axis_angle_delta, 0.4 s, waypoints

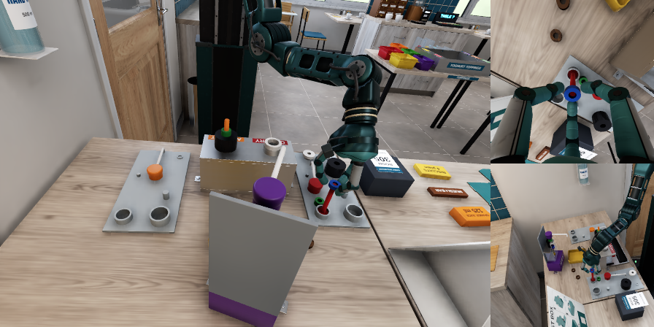R 503 223 122, 3 -3 -100, -100 4 -3, 31, tips 0 -24 152, 21 12 152, -20 12 152. Base. Camera 898 -80 505, -77 15 -62, 12 99 10

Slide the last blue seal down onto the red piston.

position: 0.2 0.0 0.2; gripper: 3.2; thumb: 0.0 0.1 0.0; index: -0.1 -0.1 0.1; middle: 0.1 0.0 0.0
base: 0.0 0.0 0.0
